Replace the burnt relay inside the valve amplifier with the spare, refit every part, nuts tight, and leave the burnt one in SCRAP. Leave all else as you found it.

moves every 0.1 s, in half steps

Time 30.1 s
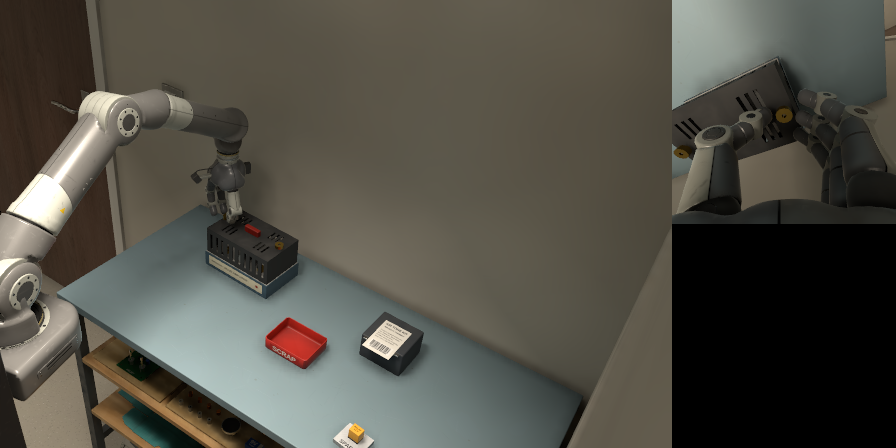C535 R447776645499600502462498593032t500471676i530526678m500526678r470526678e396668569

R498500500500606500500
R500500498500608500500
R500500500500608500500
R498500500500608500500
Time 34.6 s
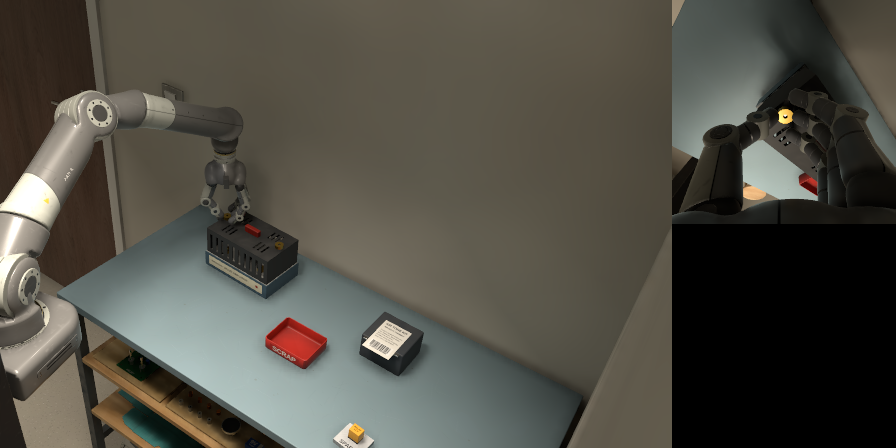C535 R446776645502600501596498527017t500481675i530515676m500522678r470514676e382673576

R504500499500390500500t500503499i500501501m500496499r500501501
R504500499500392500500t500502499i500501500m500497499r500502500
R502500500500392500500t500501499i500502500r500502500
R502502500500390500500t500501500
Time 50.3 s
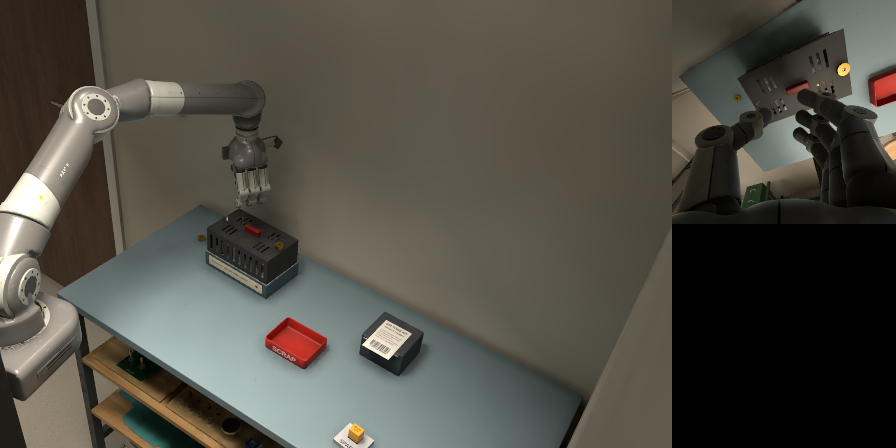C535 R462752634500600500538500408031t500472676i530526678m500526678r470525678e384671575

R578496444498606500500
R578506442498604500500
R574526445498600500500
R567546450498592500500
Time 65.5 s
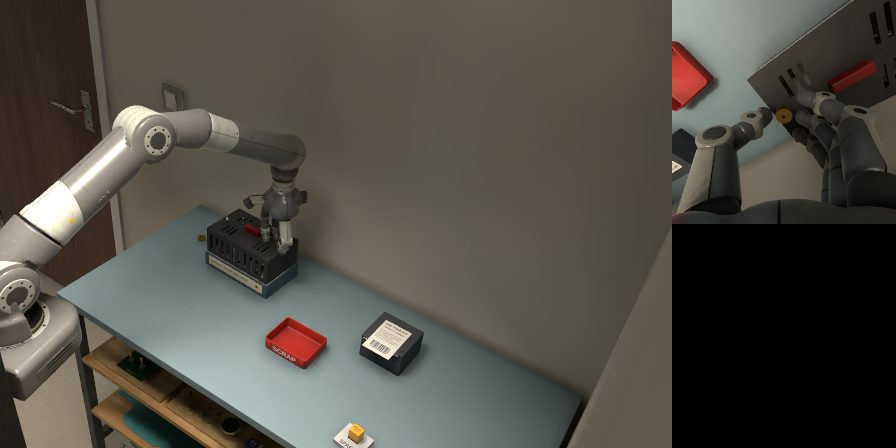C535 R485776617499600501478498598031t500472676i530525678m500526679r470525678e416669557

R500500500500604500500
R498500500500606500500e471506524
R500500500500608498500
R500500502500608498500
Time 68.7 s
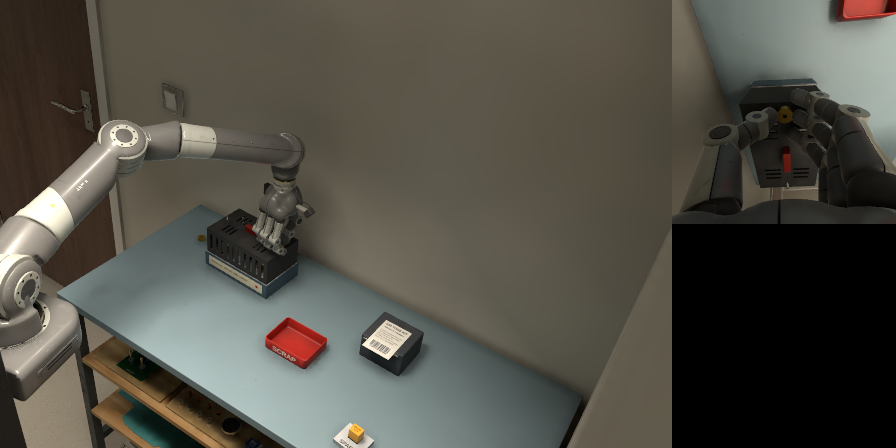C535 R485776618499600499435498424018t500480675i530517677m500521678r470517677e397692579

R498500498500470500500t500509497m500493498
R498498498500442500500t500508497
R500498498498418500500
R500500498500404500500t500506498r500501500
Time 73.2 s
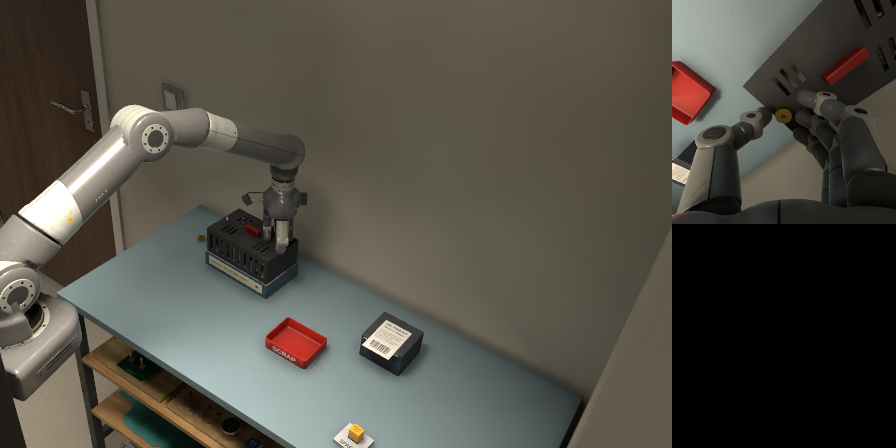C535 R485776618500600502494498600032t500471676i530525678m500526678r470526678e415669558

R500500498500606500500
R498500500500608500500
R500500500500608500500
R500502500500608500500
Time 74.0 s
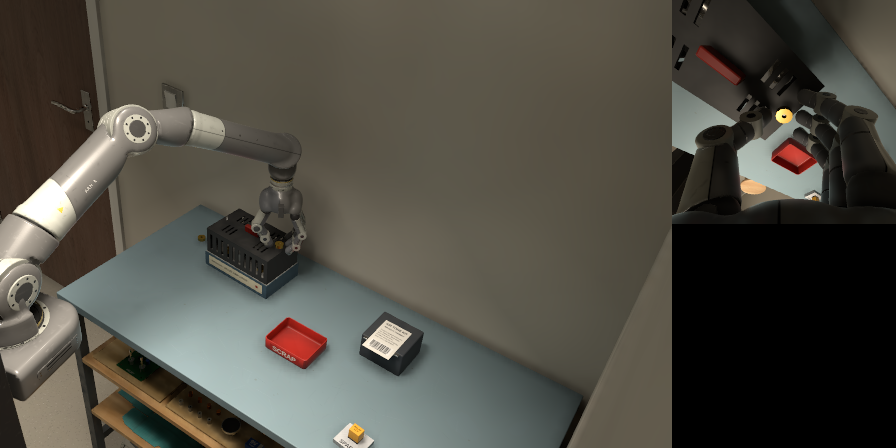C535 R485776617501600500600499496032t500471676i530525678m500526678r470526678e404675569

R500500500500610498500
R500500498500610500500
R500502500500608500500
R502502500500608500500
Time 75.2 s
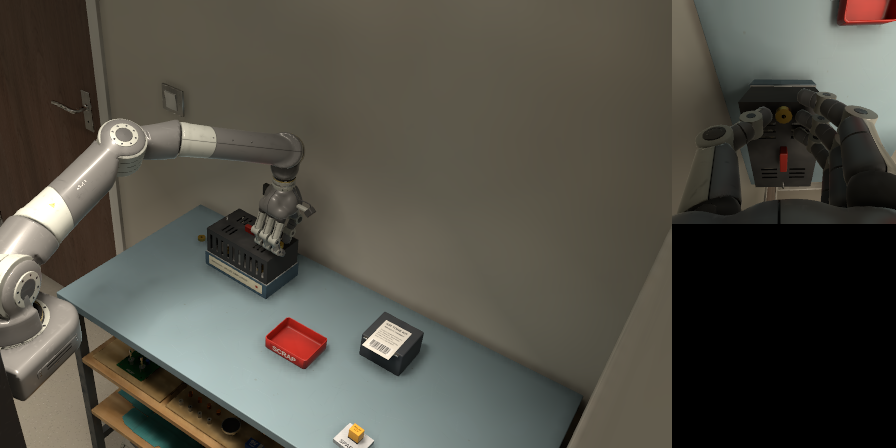C535 R485776617499600499436498423032t500471676i530525678m500526678r470526678e397691579

hold
hold
hold
Rt500506500i500493501m500495500r500493501
Ri500491501r500491501
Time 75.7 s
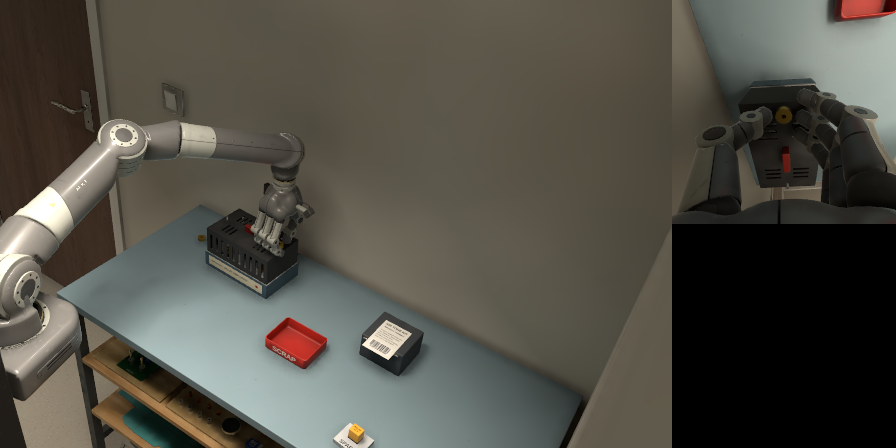C535 R485776617499600499434498425030t500472676i530524678m500525678r470524678e397691579

Rt500506500i500495500m500495500r500495500
Rt500506500i500496500m500495500r500496500
Rt500501500m500499500
Rt500505498i500497499m500498499r500497499
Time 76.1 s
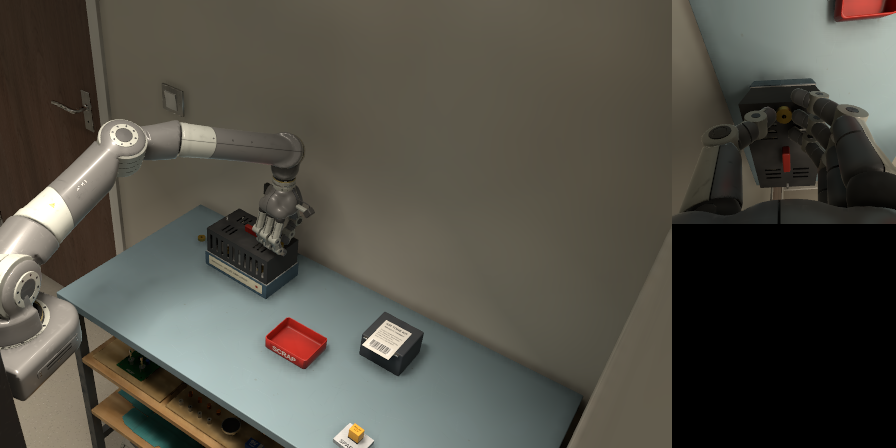C535 R485776617499600499434498425021t500477677i530517678m500521679r470517679e397691579

Rt500509496i500495498m500496498r500495498
Rt500512495i500495498m500494498r500494498
R498500500500484500500
R498498498500460500500i500497499m500493498r500497499
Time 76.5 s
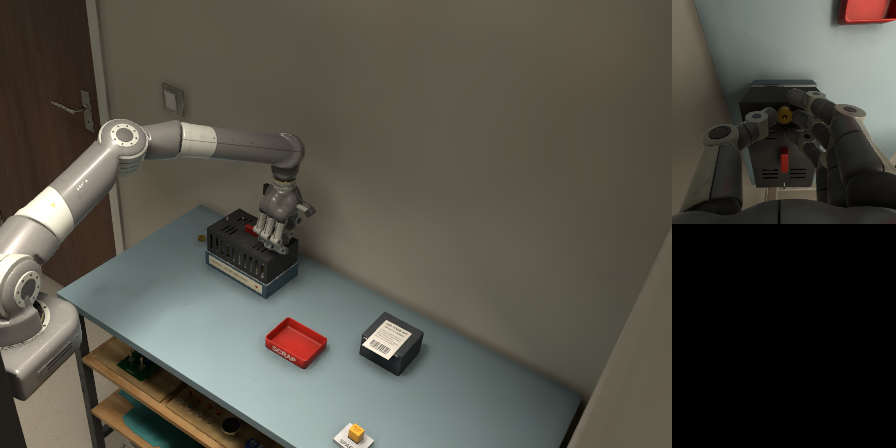C535 R485776618499600499441498419018t500479675i530512676m500521678r470512677e397691578

R498498498500432500500
R498498498500406500500
R498498498500394500500
R498498498500390500500
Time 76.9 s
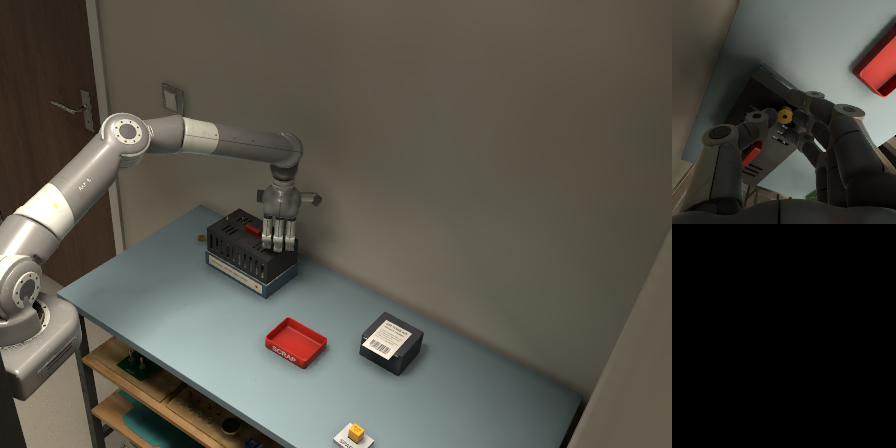C535 R485776618500600498507498400018t500480675i530511676m500521678r470511676e399686576

R501498496500390500500t500510497m500492498e506474487
R501498496500390500500
R501498496500388500500i500499500
R501498496500388500500m500491497r500499500
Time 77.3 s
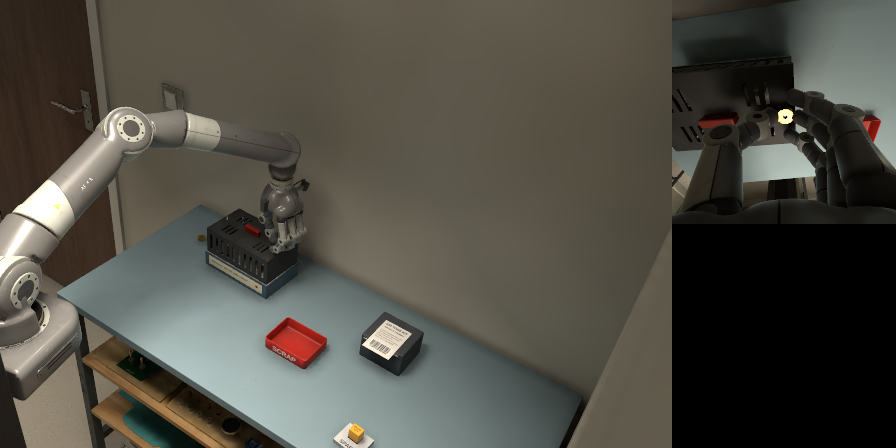C535 R485776618501600499579498439018t500480675i530511676m500521678r470511676e401680573

R503498496500390500500
R503498496500390500500i500499500m500490497r500499500
R502498498500390500500
R502498498502390500500r500499500
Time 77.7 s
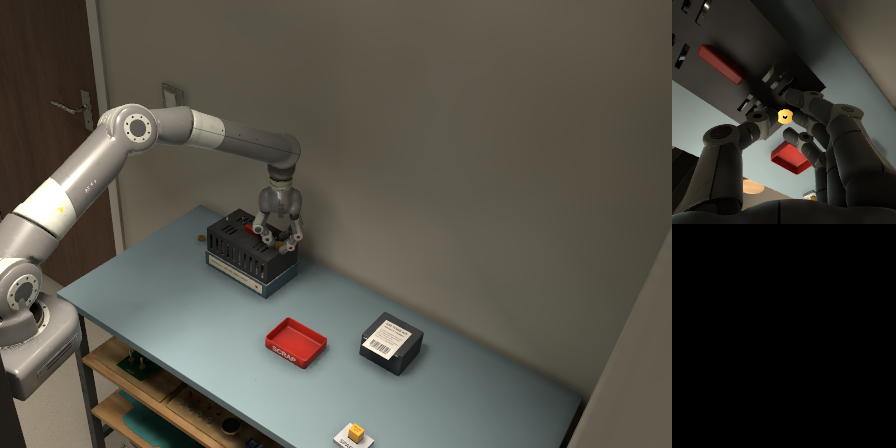C535 R485776617502600500598498519018t500480675i530510676m500521678r470510676e405674568

R502498498502390500500
R502498500500390500500e521488479
R502498500500390500500
R502498500500392500500t500509497
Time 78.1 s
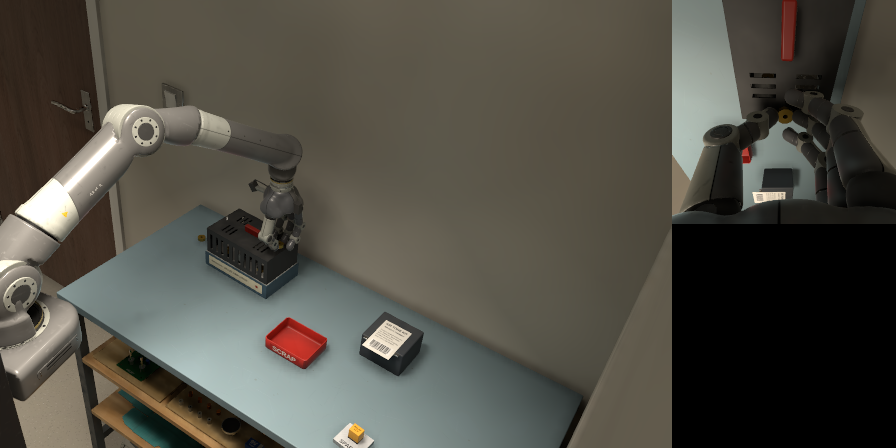C535 R485776617501600501551498586018t500481675i530510676m500522679r470509676e410670562

R502500500500394500500t500508497i500501500m500491497r500501500
R500500502500394500500t500507498
R499498504500396500500t500506498
R499498504500396500500i500501501
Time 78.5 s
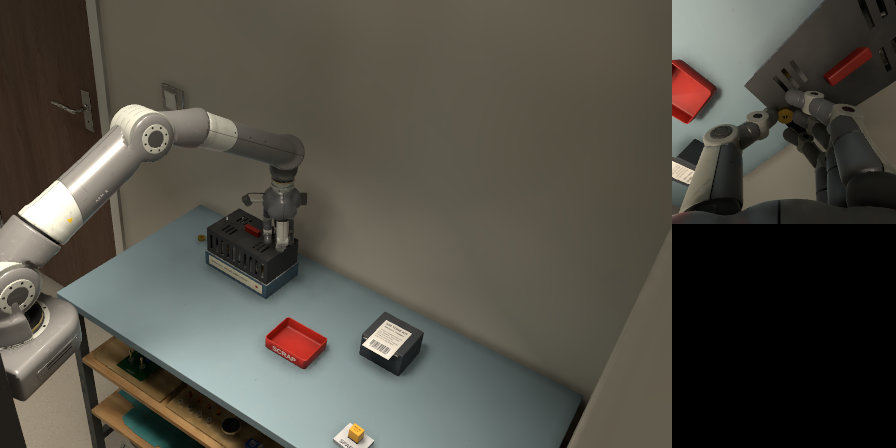C535 R485776617500600501474499597018t500480676i530510676m500522679r470510676e415669557

R500500502500396500500
R498500502500396502500
R498500502500396502500e518506488
R498500502500398500500t500506498r500501501
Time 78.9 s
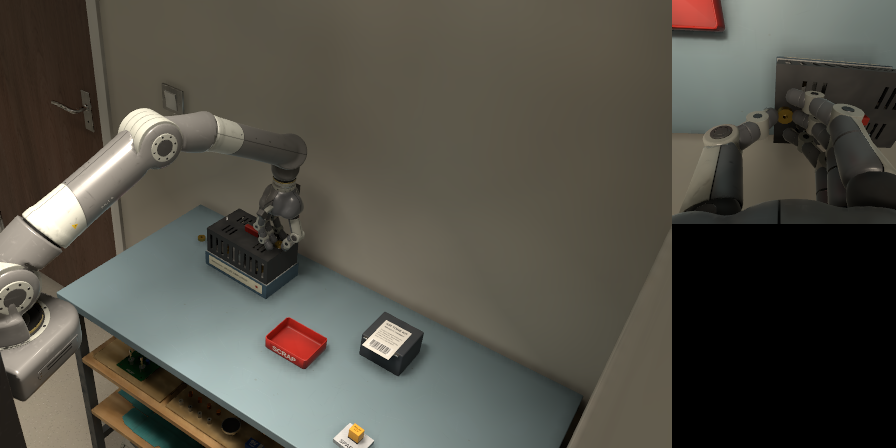C535 R486776617499600501413498549018t500480676i530511677m500521678r470510676e420669553

R498500502500408500500
R498498502500424502500
R498496500500448502500t500506498m500492498
R498494500500470500500t500505498
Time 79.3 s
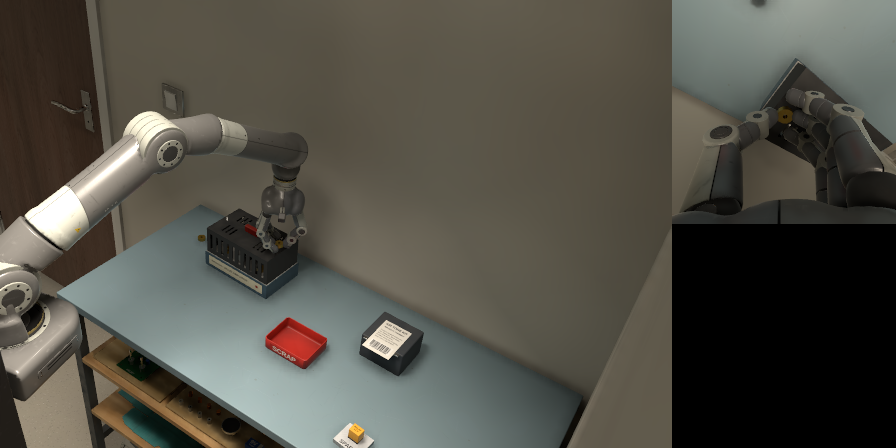C535 R485775618498600500400498500018t500480676i530511677m500521679r470511677e423670551

R498488500500486500500i500501500m500493498
R498484498t500504499r500501500
hold
hold
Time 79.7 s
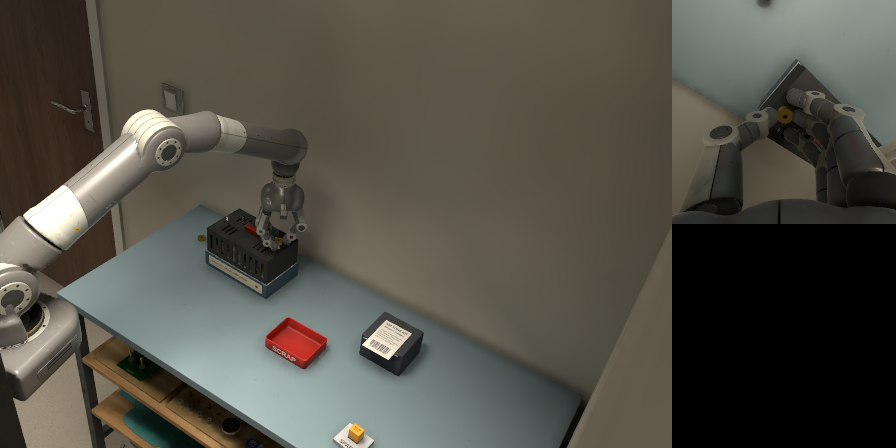C535 R485773617498600500400498496018t500480676i530512677m500521679r470512677e423669550

R502500500m500492497
Rt500505498
hold
R500494498
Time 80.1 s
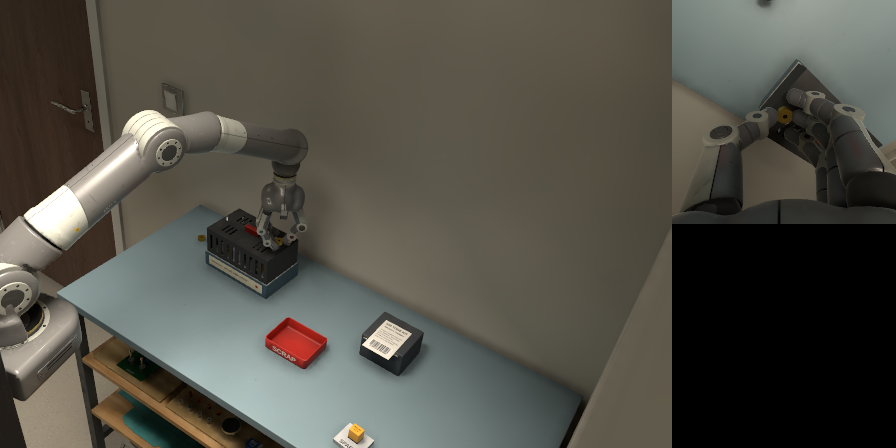C535 R485773617498600500400498496018t500480676i530512677m500521678r470512677e423669551

R499476494
R498460482500504500500
R499458447500514500500
R499466413500522500500t500504499m500493498
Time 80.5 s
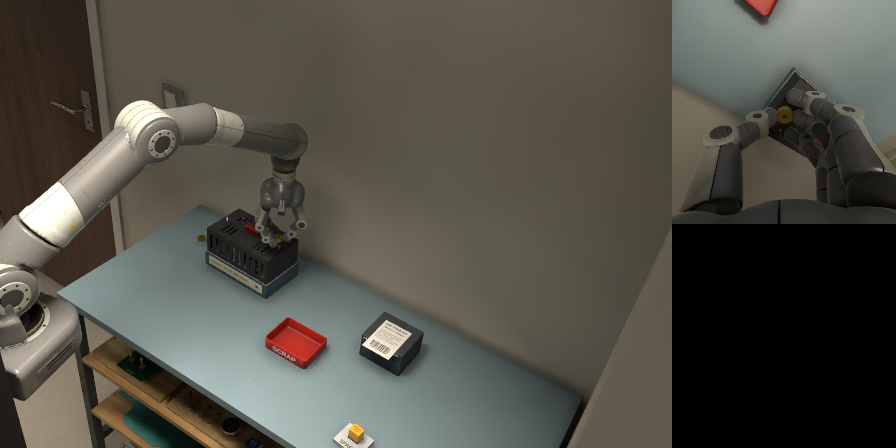C535 R485765609499600500400499503018t500480676i530512677m500521678r470512677e421662546

R498488389500526500500
R498510379500526500500
R498530379500528502500
R497538383500528502500
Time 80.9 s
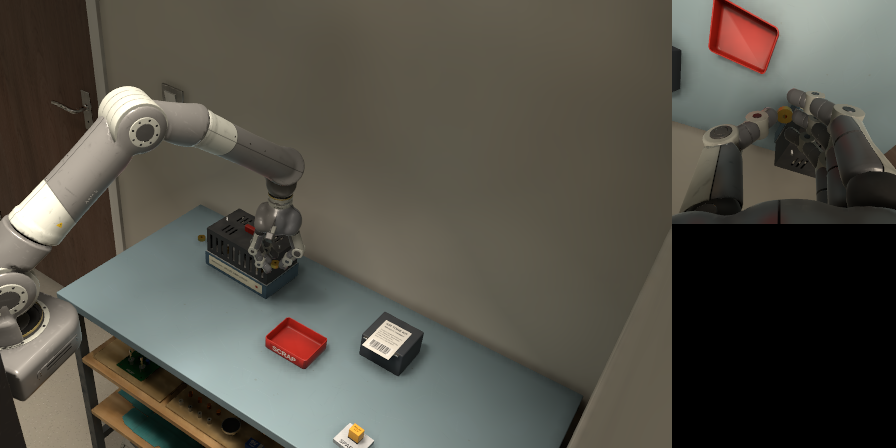C535 R485769583498600501403498524018t500479676i530512677m500521679r470512677e418649533

R497546385500526502500e497478465
R497552385498526500500e502486470
R498558389498526500500e512494469
R500564393500526500500e520502470
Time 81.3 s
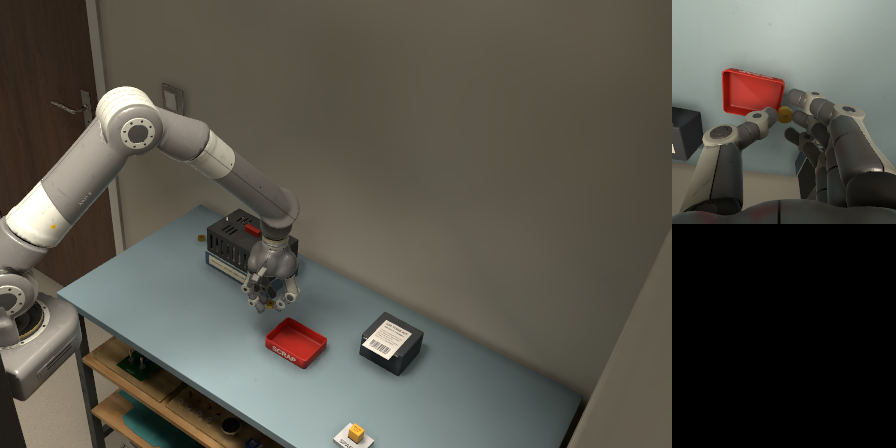C535 R485781558499600501410498543018t500479676i530512677m500521679r470512677e419645526

R499572399500524500500
R498578407500522500500
R497584419500518500500
R498586435500514500500
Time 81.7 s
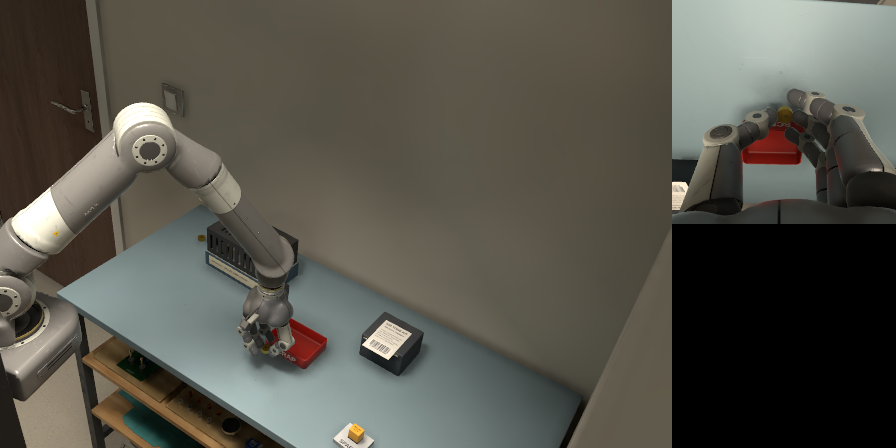C535 R484799539498600501417498556018t500479676i530512677m500521678r470512677e427650520

R499570462500508500500
R498550484498504500500
R499530496
R500518500
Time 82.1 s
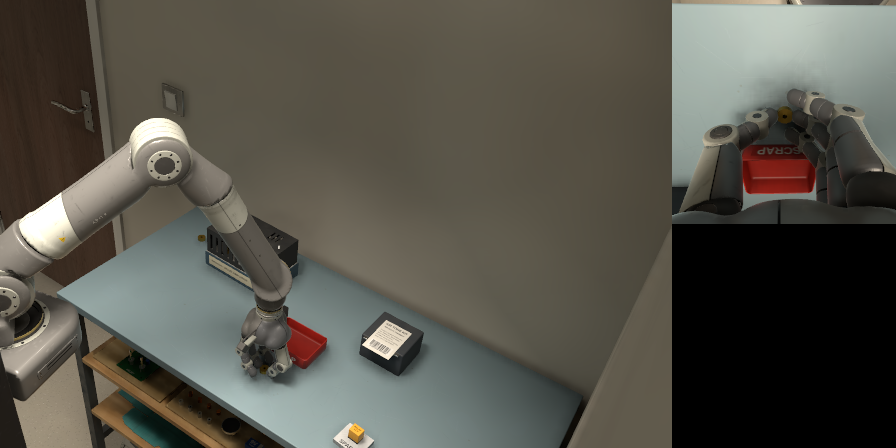C535 R484809535498600501419498559018t500479676i530512677m500521679r470512677e433657519

hold
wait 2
Rt500503499m500495498
Rt500501500m500498500
Rt500499500i500501500m500501500r500501500
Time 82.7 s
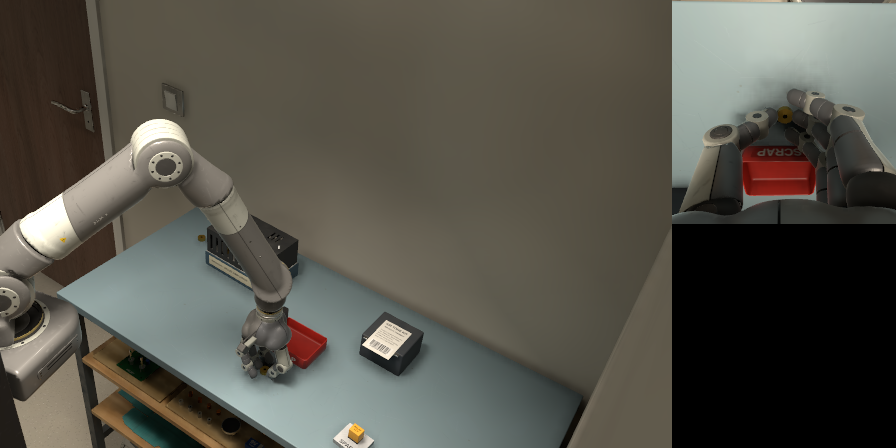C535 R484809535499600501419498559019t500479676i530512677m500522679r470512677e434657520

Rt500498500i500503500m500502500r500503500
Rt500496500i500504500m500503500r500504500
Rt500495499i500506500m500504499r500506500
Rt500494500i500510501m500505500r500510501
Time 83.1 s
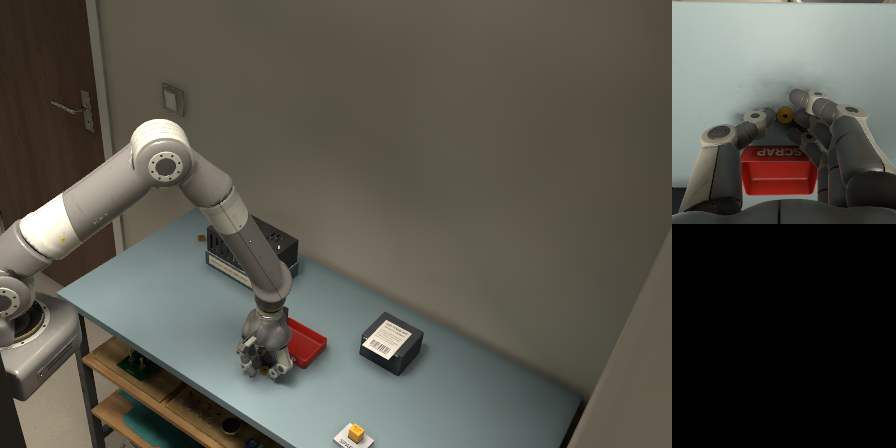C535 R484809535499600501419498559026t500476676i530516677m500525679r470516677e434657520

Rt500496500i500509501m500502500r500509501
Ri500507501r500507501
hold
R500496500
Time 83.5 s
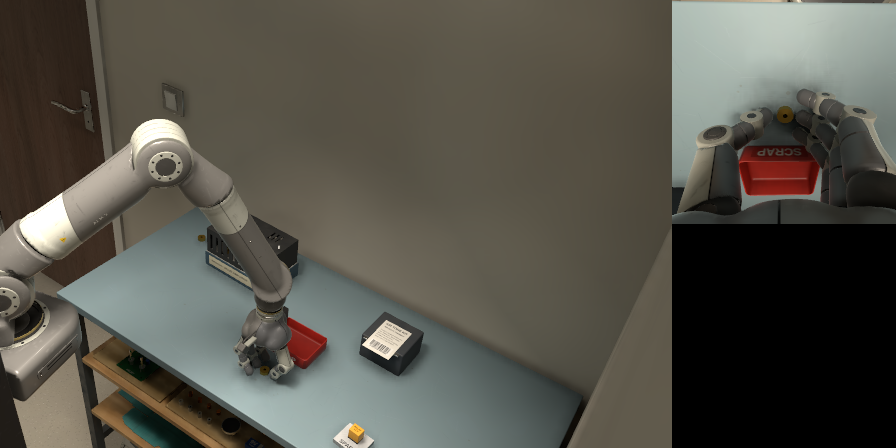C535 R484809535499600501419498559031t500472676i530525678m500527679r470525678e434657520

R498482500m500499500
R498468500
R500464500
R500474500
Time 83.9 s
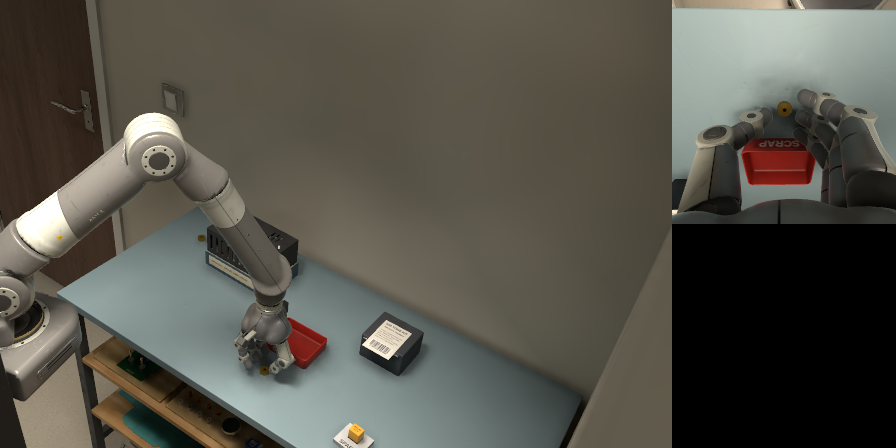C535 R484804535499600501419499559031t500472676i530526678m500526679r470526678e431653519

R500496500
R500514500
R500514500
hold
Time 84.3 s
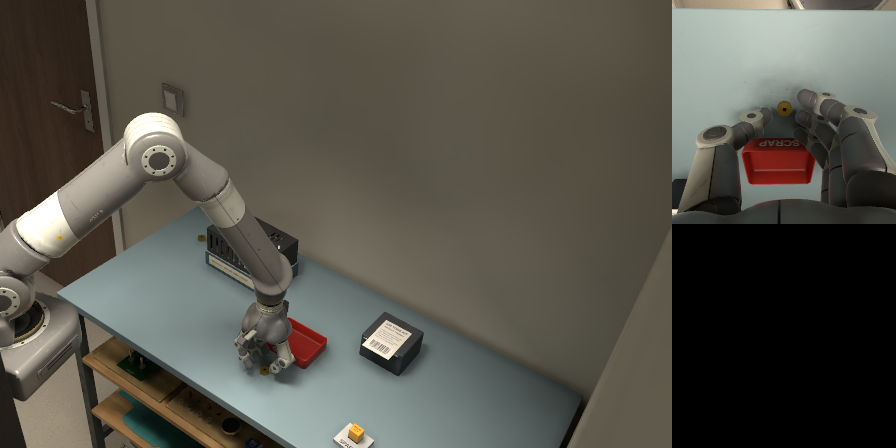C535 R484805535498600501419498559031t500472676i530526678m500526679r470526678e431654519

hold
hold
Rt500496501i500507502m500504501r500507502
Rt500479506i500529505m500521505r500529505
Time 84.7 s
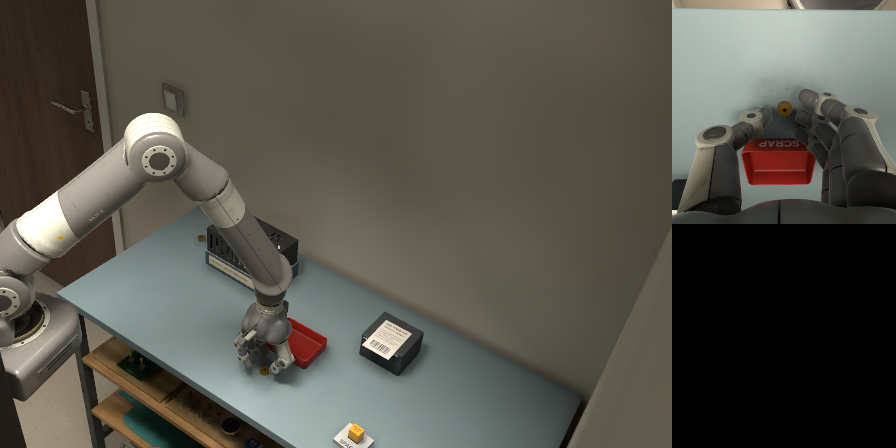C535 R484805535499600501419498559035t500470677i530530680m500529679r470530680e431654519

Rt500461506i500567497m500543504r500567497
Rt500448500i500579484m500554498r500579484
Rt500454495i500558481m500543495r500558481
Ri500529485m500524495r500528485
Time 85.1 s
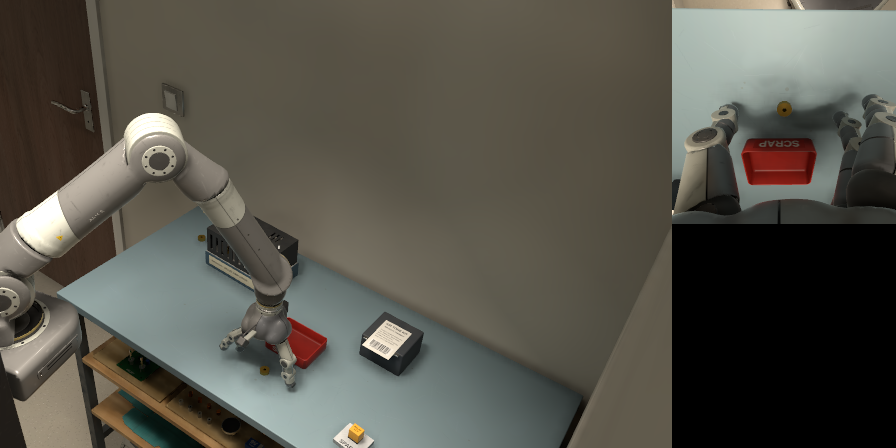C535 R484805535498600501419498559145t500417680i530611668m500586680r470611668e431654519

Rt500484495i500516489m500509497r500516489
Rt500493497i500512491r500512491
Rt500497498m500500499
R500492502t500507499m500491500
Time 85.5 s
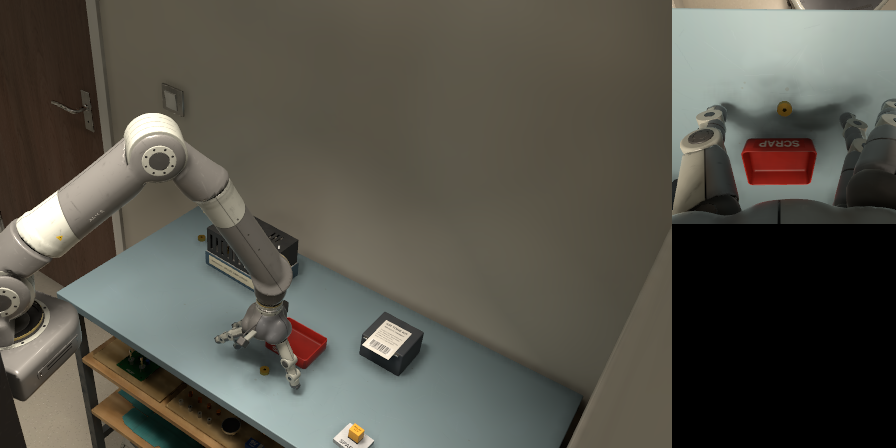C535 R484804535498600501419498559152t500409676i530624658m500589678r470624658e431654519

R499482506500502500500t500511500m500488500
R499474508500504500500t500511500m500489500
R499474508500504500500t500509499m500489499
R498468518500508500500t500507499m500489499
